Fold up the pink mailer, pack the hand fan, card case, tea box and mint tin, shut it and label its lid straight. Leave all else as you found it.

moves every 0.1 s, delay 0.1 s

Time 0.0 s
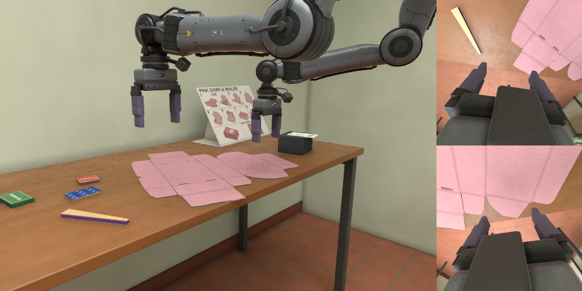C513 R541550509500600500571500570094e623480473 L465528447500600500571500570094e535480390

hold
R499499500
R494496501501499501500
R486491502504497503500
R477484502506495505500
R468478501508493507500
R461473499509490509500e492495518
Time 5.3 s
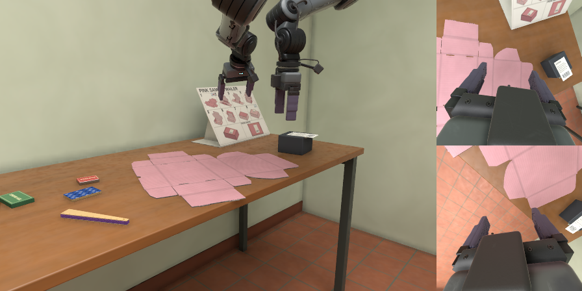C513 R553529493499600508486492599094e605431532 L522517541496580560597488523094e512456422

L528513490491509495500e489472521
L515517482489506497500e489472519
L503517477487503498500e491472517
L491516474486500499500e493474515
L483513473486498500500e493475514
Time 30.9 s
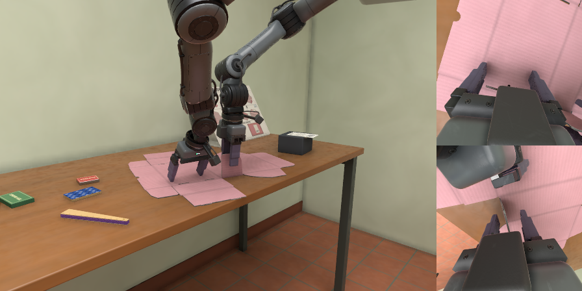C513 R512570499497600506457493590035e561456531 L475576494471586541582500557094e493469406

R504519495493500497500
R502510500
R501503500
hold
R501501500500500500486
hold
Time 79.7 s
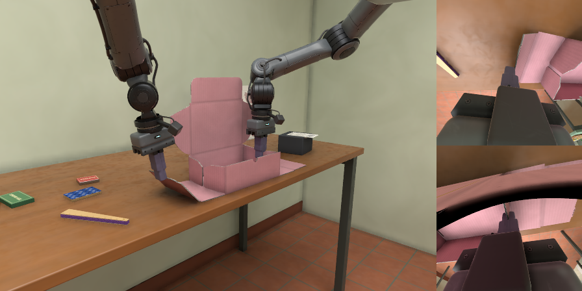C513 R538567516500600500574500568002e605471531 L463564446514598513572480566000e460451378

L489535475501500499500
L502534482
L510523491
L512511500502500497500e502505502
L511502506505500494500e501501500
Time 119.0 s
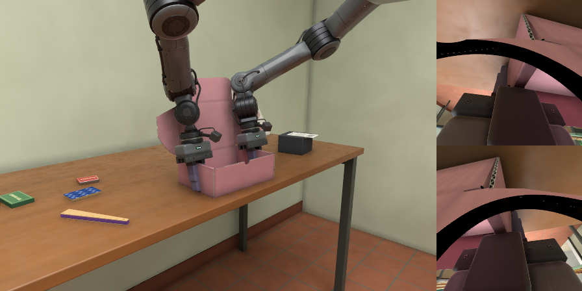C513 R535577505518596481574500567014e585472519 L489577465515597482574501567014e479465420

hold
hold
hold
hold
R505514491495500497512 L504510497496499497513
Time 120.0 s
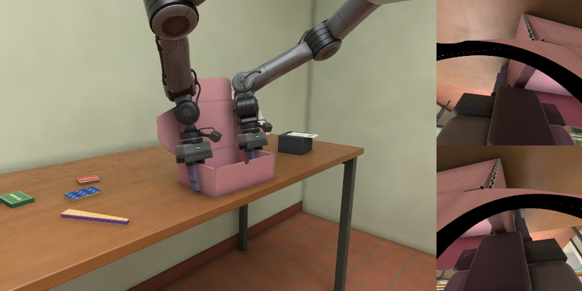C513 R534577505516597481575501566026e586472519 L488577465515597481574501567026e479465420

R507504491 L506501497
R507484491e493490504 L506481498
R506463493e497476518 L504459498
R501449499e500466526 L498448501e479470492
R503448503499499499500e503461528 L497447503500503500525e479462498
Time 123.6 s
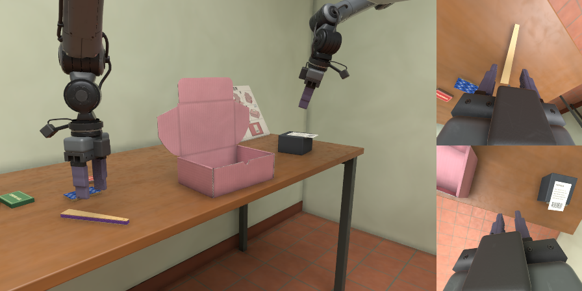C513 R574524526477594524529483594026e646428550 L431563421500600497474498404052e456438380

hold
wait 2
L500500498 B500500498
L500500497 B500500497
L500500496500499500500 B500501496
L500500495 B500501495
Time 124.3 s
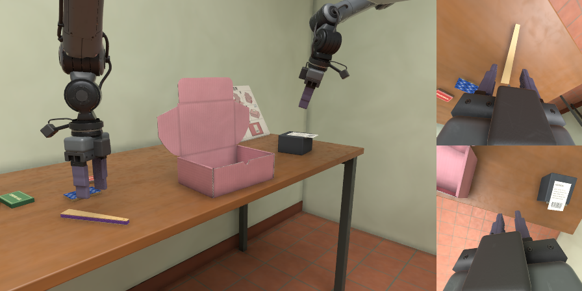C513 R575524526477594524529483594026e647428549 L431563422500600497473498404052e456438380

L500500493500499500500 B499501494
L501501493500498500500 B499501493
L501501492500498500500 B500501491
L500500491500498500500 B500501490
L500499490500498500500 B499502489
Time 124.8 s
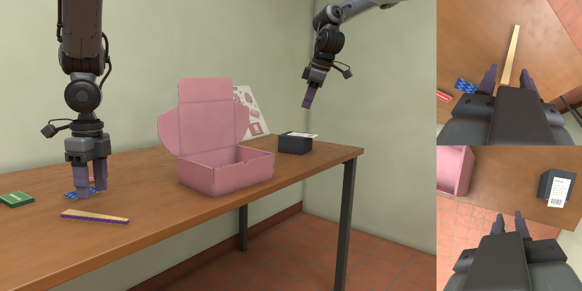C513 R578524526477594525532483593026e651428547 L431563422500600497474498404052e454437380

L501500488500498500500 B499502489
L500500487500497500500 B499502488
L500500487500497500500 B499502486
L501500486500497500500 B499502485
L501501484500497500500 B499502484
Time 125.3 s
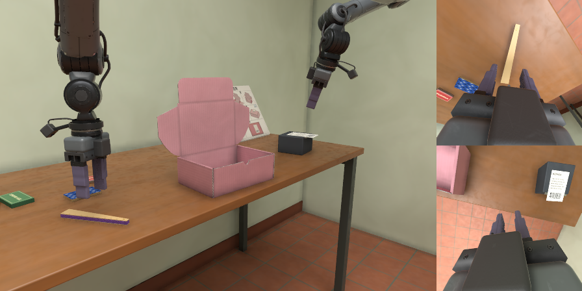C513 R582524525479594526536483592026e657428542 L431563422500600498474498404052e452436380

L501500484500497500500 B499503483
L501500484500497500500 B499503483
L500500483500496500500 B499503482
L501500482500496500500 B499503481
L501500481500496500500 B499503480
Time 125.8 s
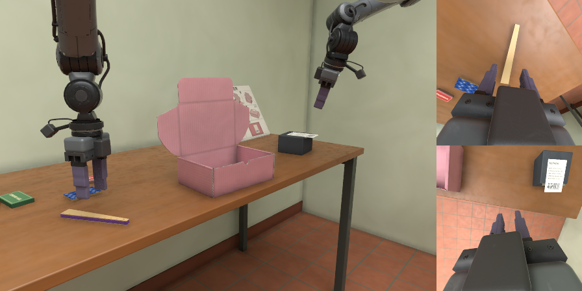C513 R589524524480594527542483589026e665428536 L431563421500600498474498404052e449435380

L500500480500496500500 B499503480
L500500480500496500500 B499503479
R500500500501500500500 L500500479500496500500 B498503478
L501500479500495500500 B498503478
L502500478500495500500 B499504478
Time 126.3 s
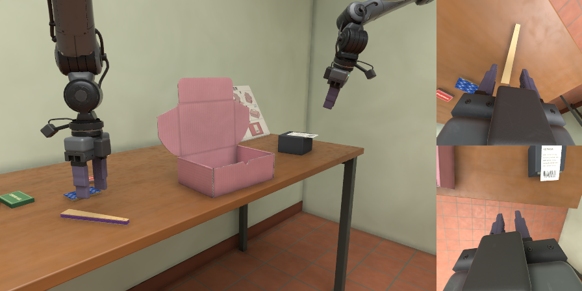C513 R597524522483594530550482585026e674428528 L431563422500600498474498404052e446434380

L501500478500496500500 B499504477
L500500478500496500500 B499504476
L502500477500495500500 B498503476
L502500477500495500500 B498503476
L501500477500495500500 B499504476
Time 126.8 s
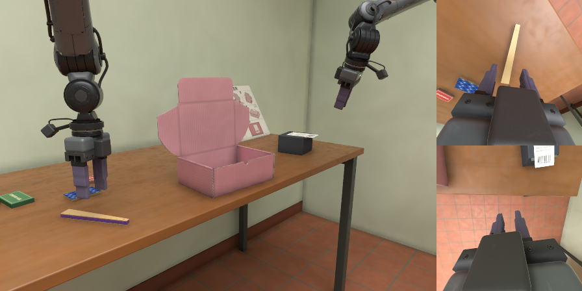C513 R606524519485594531557482580026e682428518 L431563422500600498474498404052e443432382

L501500477500495500500 B499504476
L500500477500495500500 B498504476
L501501476500495500500 B498504475
L501500476500495500500 B499504475
L501500477500495500500 B499504476
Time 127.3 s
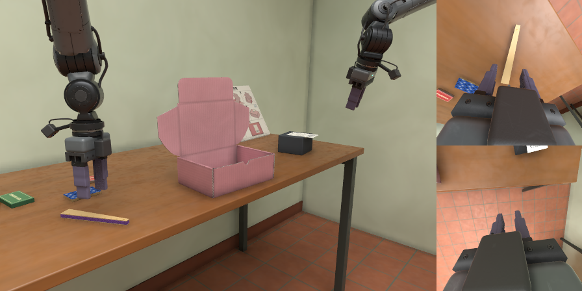C513 R614525515489594532564482574026e690428506 L431563421500600498474498404052e440430384

L501500478500495500500 B498503476
L501500476500496500500 B498503476
L502500476500496499500 B499504476
L501500478500495500500 B499504477
L500500479500495500500 B499504477
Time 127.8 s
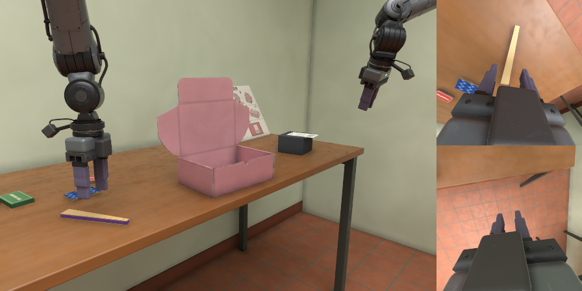C513 R622524510492594533571482568026e697428495 L431563422500600498473498404052e437427387

L501500478500496500500 B498503478
L501500479500496500500 B498503478
L501500479500495500500 B499503479
L501500480500496500500 B499503479
L500500481500496500500 B499503480
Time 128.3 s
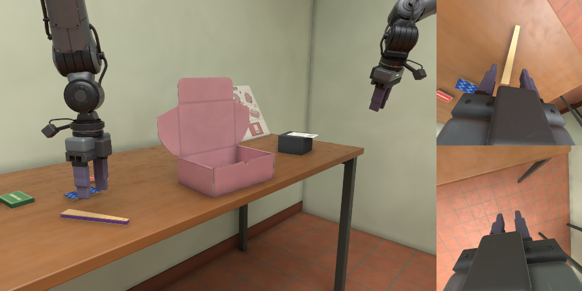C513 R629524506494594534577482562026e703428484 L431563422500600498474498403052e435425392

L501500481500496500500 B499503480
L501500482500496500500 B499503481
L501500484500497500500e503497489 B499503482
L500500483500497500500e502498489 B499503483
L500500485500497500500e501498491 B499503484
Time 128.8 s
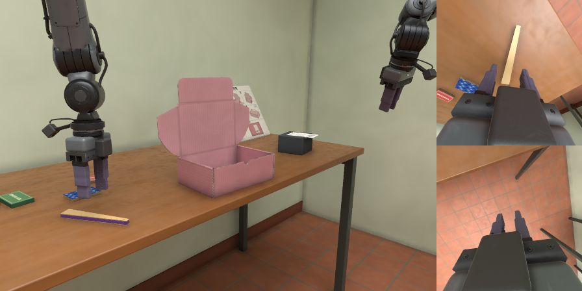C513 R635525501497594534581482556026e706428474 L431563422500600498473498404052e434423396

L501500485500497500500 B499502485
L501500487500497500500 B499502485
L501500487500497500500 B499502486
L500500488500497500500 B499502487
L499500489 B499502489
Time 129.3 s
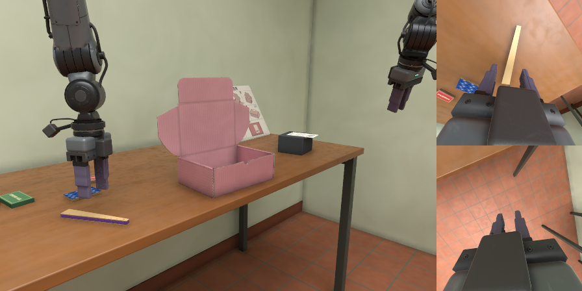C513 R639524497499594534584482551026e709428466 L431563422500600498473498404052e433421400

L500500491500498500500 B499502490
L500500491500498500500 B499501491
L500500492500498500500 B500501492
L501500493 B500501493
L500500495500499500500 B500501494
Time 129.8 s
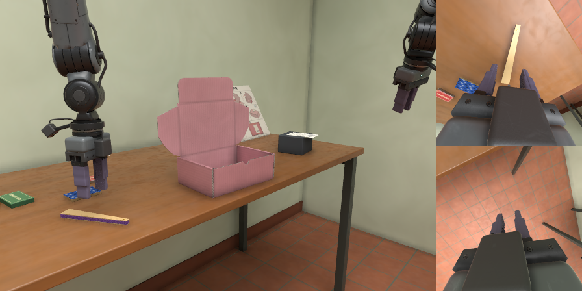C513 R642524494500594534586482548026e710428461 L431563422500600498474498404052e432420403

L500500495 B499501495
B499501496
L500500498
L500500499500499500500
hold
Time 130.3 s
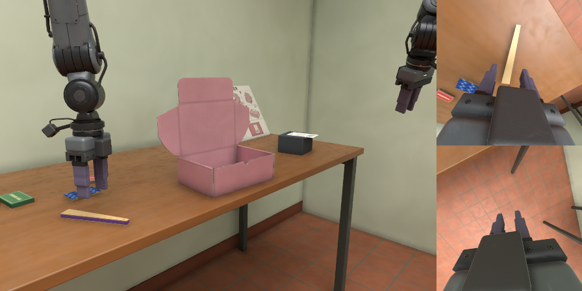C513 R643524493501594534587482547026e710428459 L431563422500600497473498404052e432420404

hold
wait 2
R500503500 L500499500
R500507500e500507500 Le501502492
R500511500e500512500 Le502504486
R500513499e500514500 Le503506483
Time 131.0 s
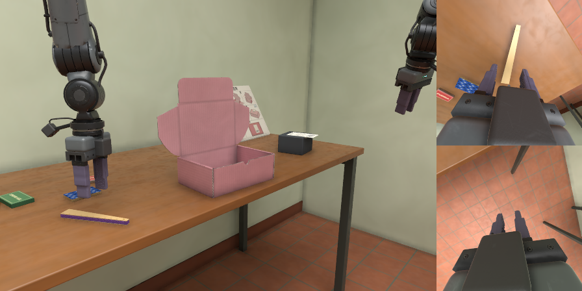C513 R643527493501594534587482547026e710431460 L431563422500600498474498404052e432421401

R500515500e500516500 Le503506483
R500518500e500518500 Le504507483
R500518500e500519500 Le504507483
R500517500e500518500 Le504507485
R500516500e500516500 Le504507488
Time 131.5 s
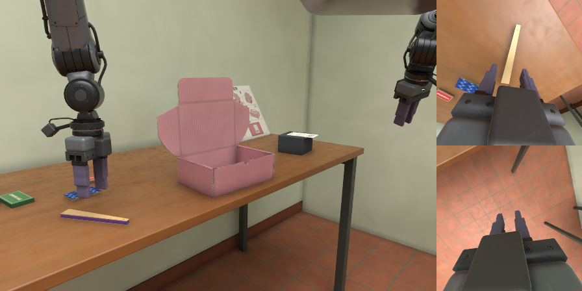C513 R642536493501594534587482547026e710441459 L431563422500600498474498404052e434425392

R500513500e500513500 L500501500e503506491
R500509500e500509500 Le502505494
R500505500e500505500
hold
hold
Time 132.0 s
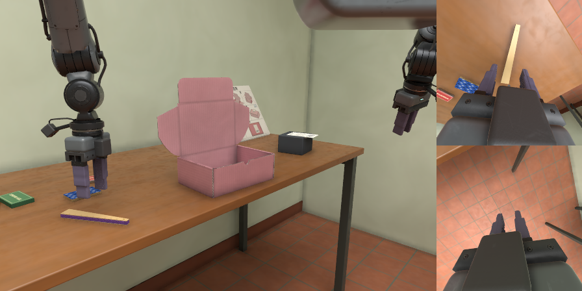C513 R643541493501594534587482547026e710445459 L431563422500600498474498404052e436427388

hold
R500501500
hold
L498508500
L495523500502502500500
L494530500503503500500e492514527
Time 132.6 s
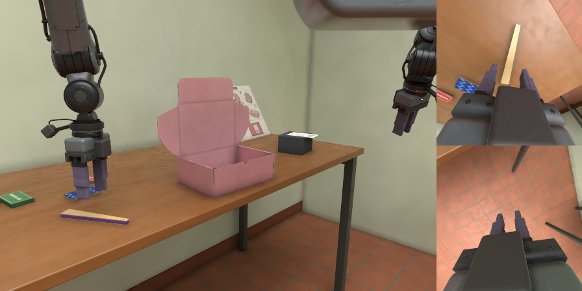C513 R642541493501594534587482547026e710445459 L430566422500600498473498404052e434429392

L496526499e493512529
L499519499e495510525
L500512500
L500507500
hold
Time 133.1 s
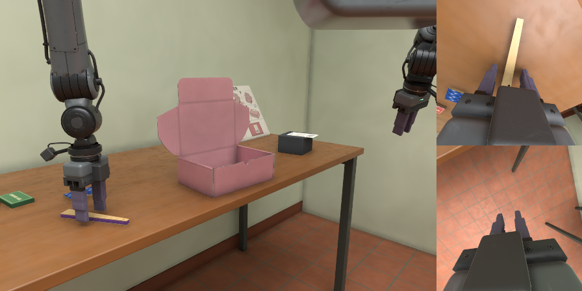C513 R643541493501594534587482547026e710445459 L429577421500600500471500404052e432434403

hold
L500500500500500500460
L500500500500500500460
L500500500500500500460
hold
L500500500500500500460
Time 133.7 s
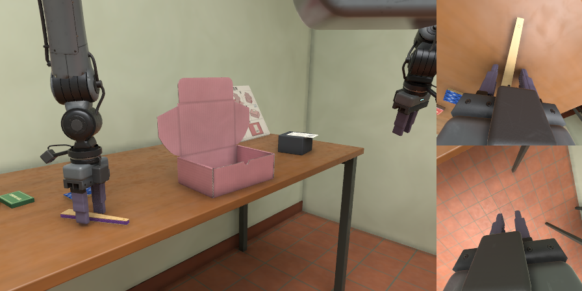C513 R642541493501594534587482547026e710445459 L429577421500600500471500404033e432434403

L500500500500500500467
hold
hold
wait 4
L500477500500498500500
L501455501501495500500
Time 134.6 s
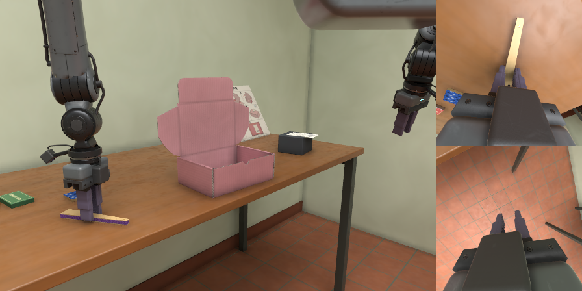C513 R643541493501594534587482547026e710445459 L429573422500600500473500404020e432431399

L505449502502491499500
L514453506503487499500
L528465513503484499500
L539478519503484499500
L545488523503484499500
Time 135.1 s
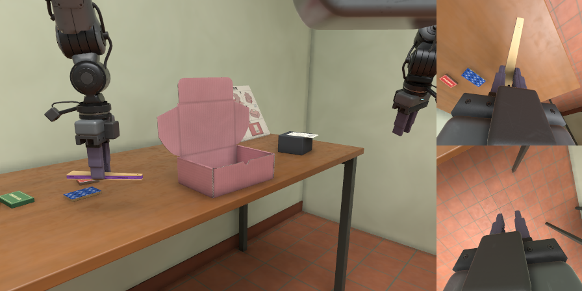C513 R642542493501594534587482547026e710445459 L440552427500600505497505400020e439418384

L546493525503484500500e497509503
L545496528503485500500e494516509
L543496532504485500500
L538496536504485500500
L534497539503484501500
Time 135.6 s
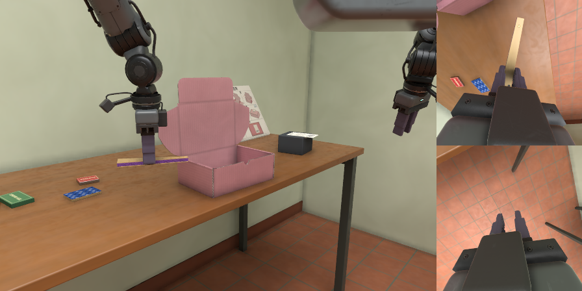C513 R643541493501594534587482547026e710446459 L464549444497599511526512404020e435426391

L533497542503484501500
L532497543503485501500
L531497542503485501500
L531497543503484502500
L532498543502484502500
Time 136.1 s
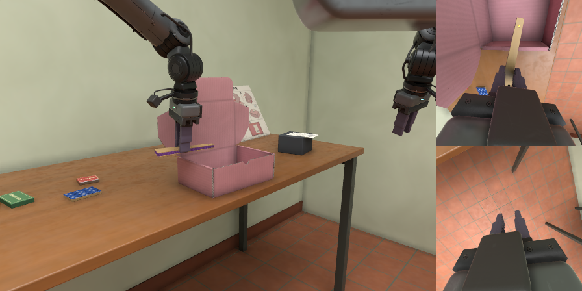C513 R642542493501594534587482547026e710446460 L481547467490598515553518417020e431442422

L532498543502485502500e519524574
L531498542501490501500
L530501541
L527514535
L522528529
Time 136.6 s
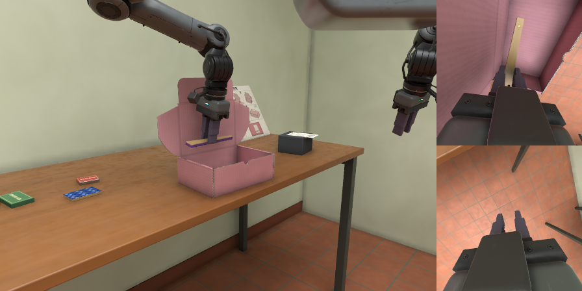C513 R642542493501594534587482547026e710445460 L497549491487598515564520426020e443453455

L513541517501500500500
L504548506
L500545499e508518502
L499537498
L499525500
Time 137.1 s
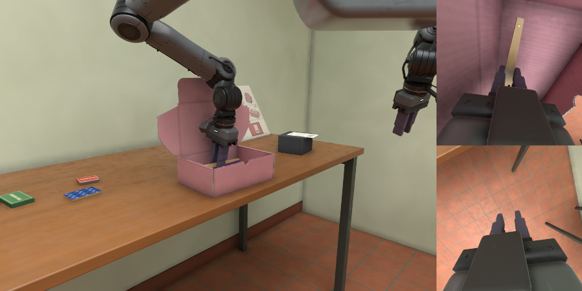C513 R643542493501594534587482547026e710445459 L501572495486598516564521426020e450464461

L499516499500500500510
L499507500500500500507
hold
L499500500
hold
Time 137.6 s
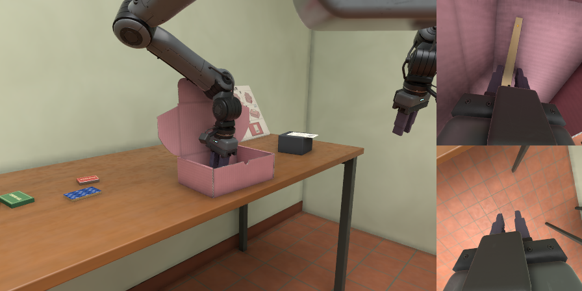C513 R642541493501594534587482547026e710445459 L501576495486598516564521426030e451466461

hold
hold
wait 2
L503478496
L506456492
L506448490
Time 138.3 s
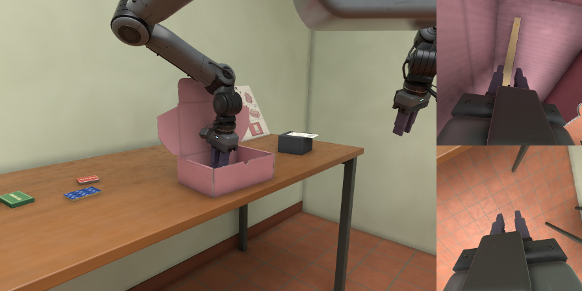C513 R643541493501594534587482547026e710445459 L502566493487598516564521426027e449463460

L502452486500500500540e493478499
L492462476499499500540e486479488
R500500500 L481474466498498499540
L473488459497498498540
L469497458497498498540
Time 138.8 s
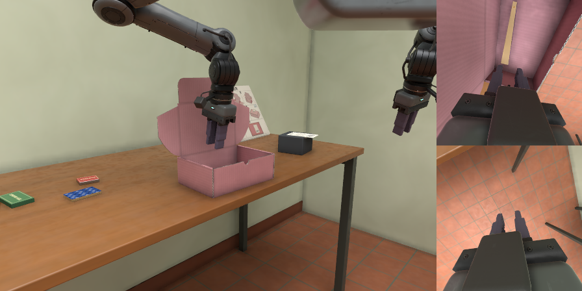C513 R643541493501594534587482547026e711445459 L496549478488598514566518427044e439452448

L469502458498498499540
L469503459498498498527
L466503461498497498500
L462504465498497498500
L457506475498498498500
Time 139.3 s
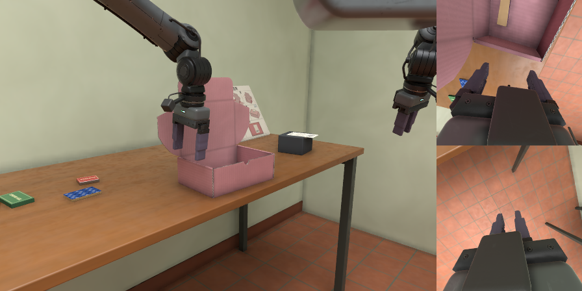C513 R642541493501594534587482547026e711445459 L477550456491599509570513429085e431439416

L452508487498498498500
L450509497498498498500e502487473
L449509504498498498500e502494483
L449510507498498498500e501498492
L449510507498498498500
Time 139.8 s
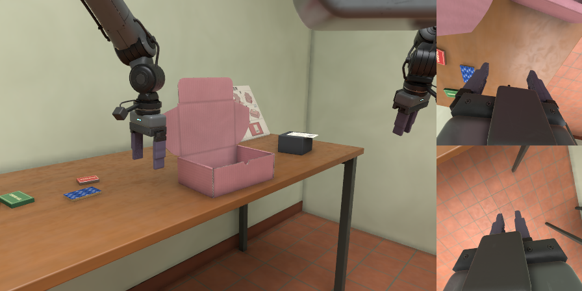C513 R643541493501594534587482547026e711445459 L450555454495600505573507432085e432432403

L449510507499497498500
L449510507499497499500
L450510507498498499500
L450510507498498498500
L449510507498498498500
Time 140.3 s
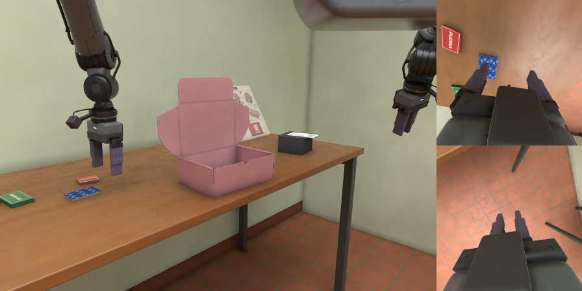C513 R643541493501594534587482547026e710445459 L421561457499600502576502435085e431435408

L452509506498498499500
L471506504
L491502501500499500500
hold
hold
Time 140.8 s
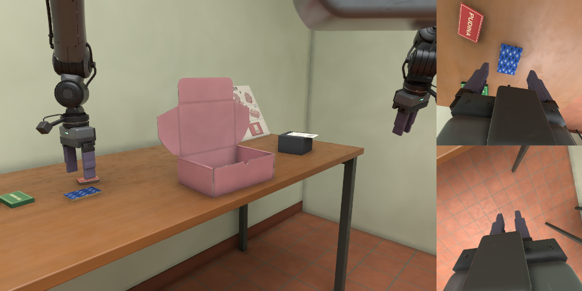C513 R643541493501594534587482547026e710445459 L408564459500600500577500437085e431439414

L499516501500502500500
L499531501500504500500
L501531501
L501522500
L499514499
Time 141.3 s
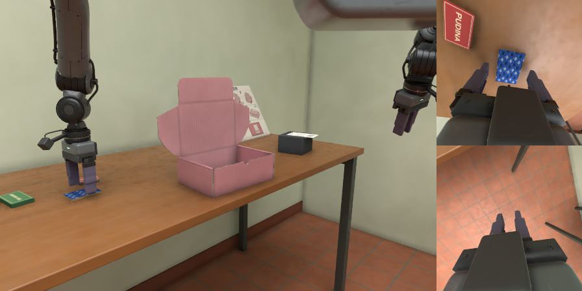C513 R643541493501594534587482547026e710445459 L408576459500600500575499434085e432445422

L499508500
L500504500
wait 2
L500500500500500500460
L500500500500500500460
L500500500500500500460
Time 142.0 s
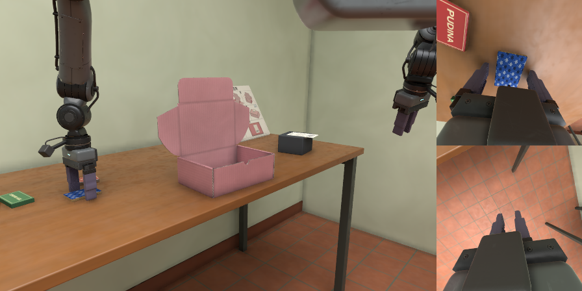C513 R643541493501594534587482547026e710445459 L408578459500600500575500434085e432447423

hold
hold
L500500500500500500460
L500500500500500500460
L500500500500500500490
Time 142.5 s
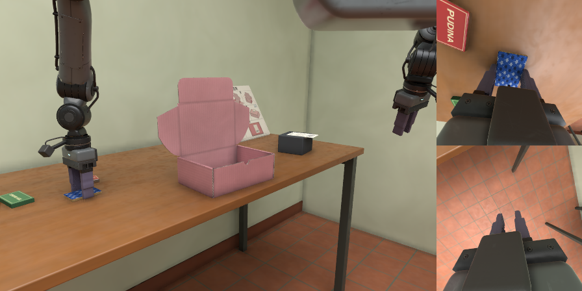C513 R643541493501594534587482547026e710445459 L408578459500600500575500434054e432447423

L500500500500500500490
L500500500500500500490
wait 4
L500477500
L501454500500501500500
L504447497
L514453493500502500500e499477462
L529467486
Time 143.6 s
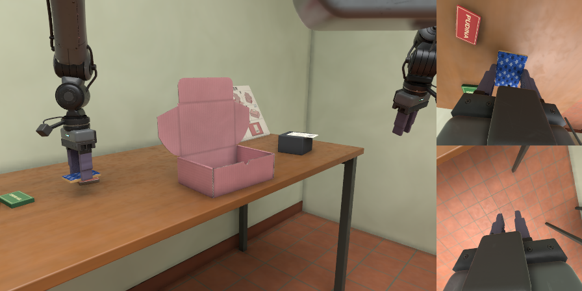C513 R642542493501594534587482547026e710445459 L410560458500600500574500433054e431435409

L541480480500502499500
L547490477499502499500
L548495477500502500500
L548497477500502500500
L548497477500502499500e504493485
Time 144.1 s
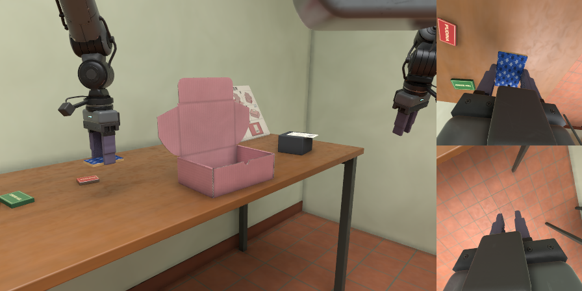C513 R643541493501594534587482547026e710445459 L433552447499600500572501430054e434427395

L549497479500502499500e504497486
L549497483500502500500
L550497494
L549496508500502499500
L546497522
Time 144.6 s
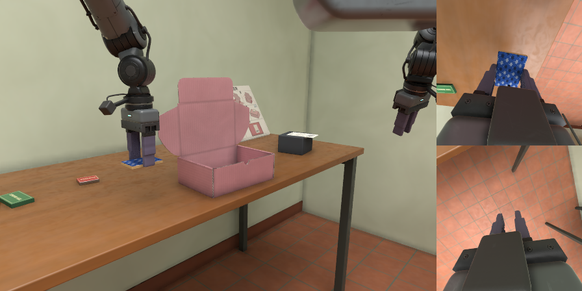C513 R643541493501594534587482547026e710446459 L461550440500600500569501428054e433428396

L542498531499502500500
L540498535499502500500
L539497536500502500500
L539497536500502500500
L539497536e510523560
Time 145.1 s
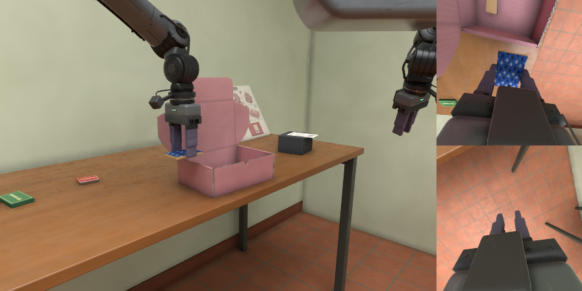C513 R643541493501594534587482547026e710446460 L483548458500600500566500425054e432443424

L539498536500501500500
L538501536
L534514530
L528528525
L517541514
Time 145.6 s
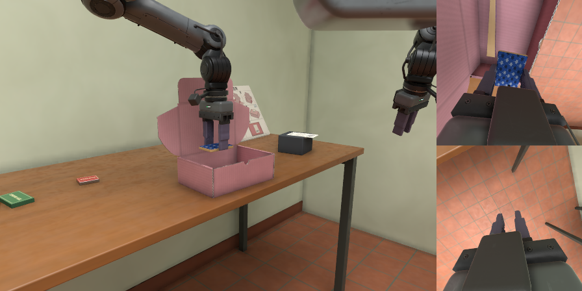C513 R643541493501594534587482547026e710445460 L503552477500600500565500424054e443455453

L506548505
L500545500
L498536499
L498525500e504509501
L499516500501500500510e503504502
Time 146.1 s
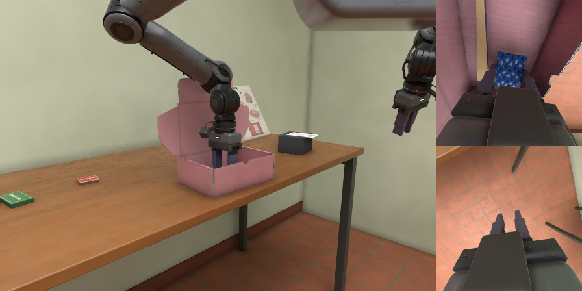C513 R643541493501594534587482547026e710445459 L506575480500600500565500424054e448465457

L499507500500500500507
hold
hold
hold
hold
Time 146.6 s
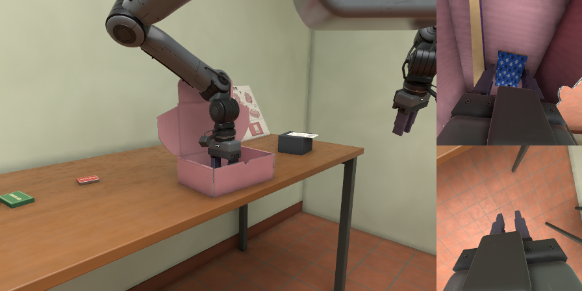C513 R643541493501594534587482547026e710445459 L506577480500600500565500424061e448466457

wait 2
L500477500
L500453499
L497445499
L493448495500500500524
L483460483500504500500
